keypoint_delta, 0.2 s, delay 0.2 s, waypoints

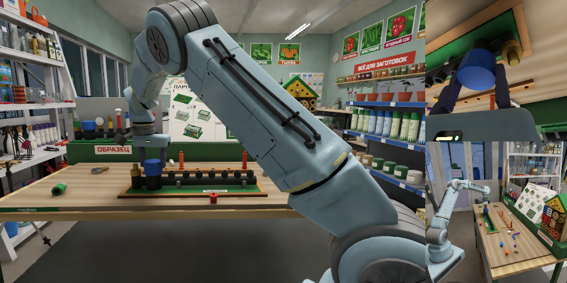R -204 186 657, 0 100 0, -98 0 19, 52. Base. Camera 288, 0 18 98, 100 0 0

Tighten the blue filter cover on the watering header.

R501501501489500498509500503 B500500500
